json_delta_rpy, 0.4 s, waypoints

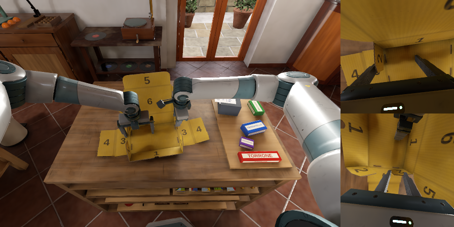R 607 -118 83, 26 1 -97, 97 3 26, 45. L 601 80 16, 14 0 -99, 2 -100 0, 127. Base. Head -9 49. Camera 128 -12 687, 65 -10 -75, -15 -99 0

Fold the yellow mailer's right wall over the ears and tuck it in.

{"right": {"position": {"x": -13.6, "y": -0.7, "z": -17.0}, "rotation": {"roll": 0.0, "pitch": 0.5, "yaw": 0.0}, "grip": 0.33}, "left": {"position": {"x": -1.0, "y": 4.4, "z": -11.7}, "rotation": {"roll": 0.3, "pitch": 0.2, "yaw": 0.5}, "grip": 1.00}, "head": {"pan": -0.1, "tilt": -0.1}}
